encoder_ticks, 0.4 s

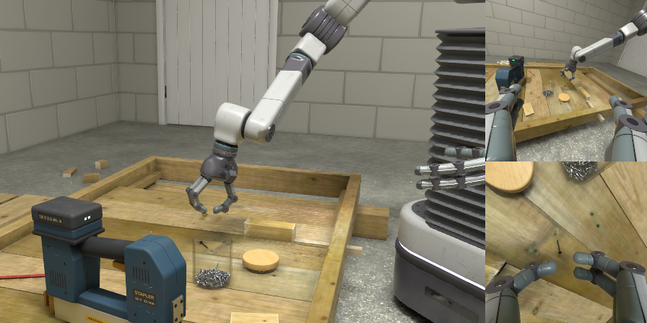R joints 46 43 -57 74 32 -45 40, 633 -413 239, 25 -6 -97, 97 -2 25, 22, tips 0 -21 130, 12 18 131, -12 17 131. L joints 18 58 -59 111 8 25 105, 440 92 459, 38 -91 -18, -91 -40 10, 126, tips 0 75 145, 12 -74 147, -12 -74 147. Torso joints 22. Camera 1117 634 658, -47 -85 -24, -88 48 2
2574,2537,1397,2887,2417,1533,2503,22,0,-21,130,12,18,131,-12,17,131,2255,2709,1375,3310,2134,2332,3248,126,0,75,145,12,-74,147,-12,-74,147,22

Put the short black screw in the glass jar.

2604,2491,1367,2779,2419,1574,2422,16,0,-19,130,12,16,131,-12,16,131,2255,2709,1375,3310,2134,2332,3248,126,0,75,145,12,-74,147,-12,-74,147,22
